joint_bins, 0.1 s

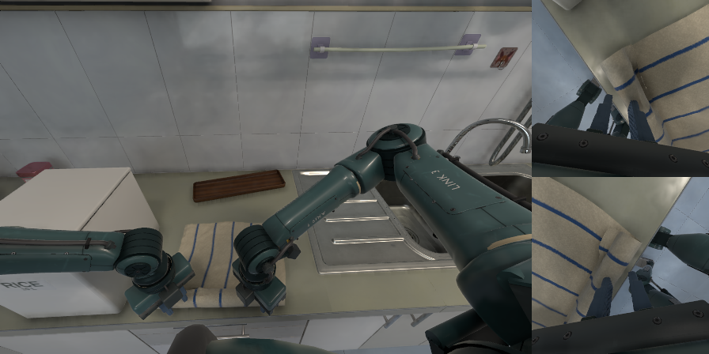R joints 88 25 -116 123 -107 69 -15, 297 -69 48, 0 0 -100, -89 -46 0, 26. L joints 95 31 -123 118 79 -61 120, 350 115 48, 0 0 -100, 52 -86 0, 25. Torso joints 415. Base. Camera 111 -26 556, 75 -24 -61, -30 -95 0

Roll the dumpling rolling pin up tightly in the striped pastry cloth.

129 131 128 122 131 126 119 60 129 124 128 118 134 130 121 59 129 128 128 128
